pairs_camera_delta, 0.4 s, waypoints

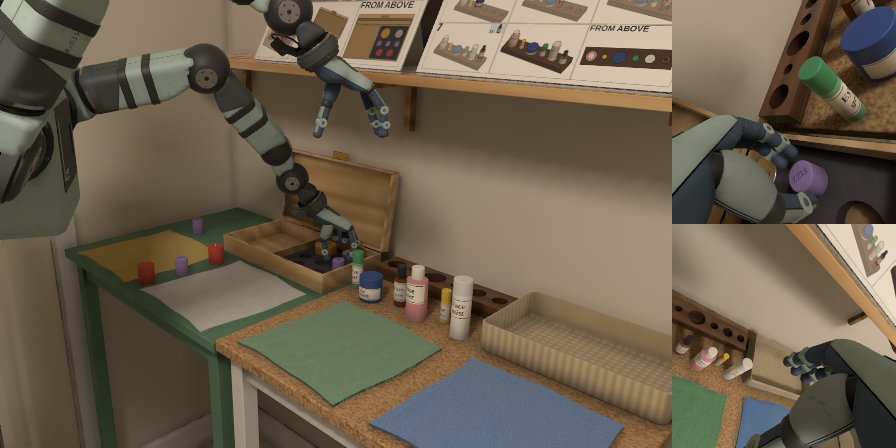R 20 -145 950, -1 95 31, 96 -7 26, 81, tips 13 -10 103, 18 89 104, 3 90 105, -11 90 102. L 5 70 1356, 0 95 31, -99 5 -16, 34, tips 12 -16 105, 21 -62 105, 5 -63 105, -8 -35 50. Base. Camera 1339, 1 -95 -32

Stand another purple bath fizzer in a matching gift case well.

R: position x=+0 y=+0 z=-1 rotation rx=+0.0 ry=+0.0 rz=-0.1 | L: position x=-65 y=-26 z=-5 rotation rx=+0.1 ry=+6.1 rz=+2.1 grip=+8 thumb thumb_x=+0 thumb_y=+4 thumb_z=+0 index index_x=-1 index_y=-4 index_z=+0 middle middle_x=+0 middle_y=-4 middle_z=+0 ring ring_x=+0 ring_y=+1 ring_z=+5
